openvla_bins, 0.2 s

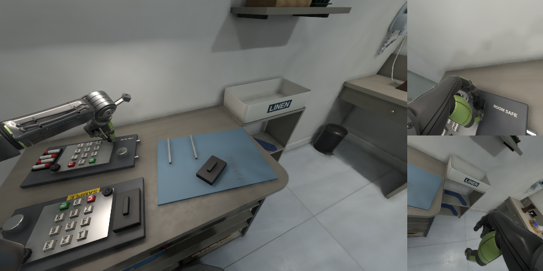R 436 64 282, 0 76 64, 18 -63 75, 28, tips 15 17 124, 15 77 125, 6 43 74, -10 40 66, -21 39 60. L -400 10 634, 0 75 66, 89 30 -35, 30, tips 14 -25 124, 24 -69 125, 6 -70 125, -10 -40 66, -22 -39 59. Base. Head 10 41. Camera 468, 0 -76 -65

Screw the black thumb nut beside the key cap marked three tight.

128 128 128 128 128 128 76 128 128 128 128 128 128 128 128 128 128 128 128 128 128 128 128 128 129 128 66 75 78 128 128 128 128 128 128 128 128 128 128 128 128 128 128 128 128 128 128 128 128
